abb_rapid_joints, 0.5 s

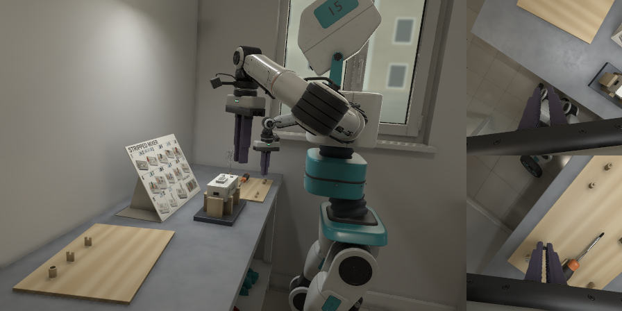R joints 102 94 -117 112 -97 76 -102, 330 -480 75, 1 0 -100, 87 50 1, 7. L joints 116 76 -87 126 -67 109 95, 317 320 308, 1 0 -100, 65 -76 0, 15. Torso joints 373. Base. Camera 167 1175 486, 19 -96 -20, -98 -21 6
T_ROB_R: MoveAbsJ [102.3,94.4,-117.5,111.5,-96.7,75.9,-101.6], vmax, fine, tool0;
T_ROB_R: g_MoveTo 7.5;
T_ROB_L: MoveAbsJ [116.3,75.5,-86.8,125.6,-67.4,108.9,94.6], vmax, fine, tool0;
T_ROB_L: g_MoveTo 14.9;
Set_torso [372.9];
Set_base [0.0,0.0,0.0];

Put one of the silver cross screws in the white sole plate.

T_ROB_R: MoveAbsJ [104.8,80.6,-114.8,121.9,-93.3,79.9,-95.0], vmax, fine, tool0;
T_ROB_R: g_MoveTo 0.4;
T_ROB_L: MoveAbsJ [116.1,75.7,-86.9,125.8,-67.7,108.6,94.6], vmax, fine, tool0;
Set_torso [375.4];
